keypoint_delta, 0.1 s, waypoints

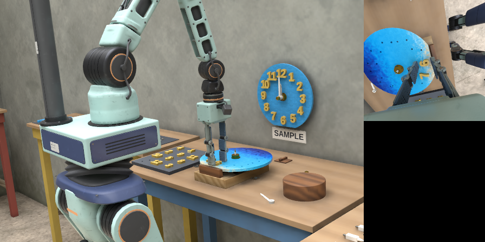R 76 453 1490, 0 100 0, -75 0 -66, 39. Base. Camera 535, -2 21 98, 100 8 0

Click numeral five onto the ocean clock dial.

R498485505500500497500500497 B500500500
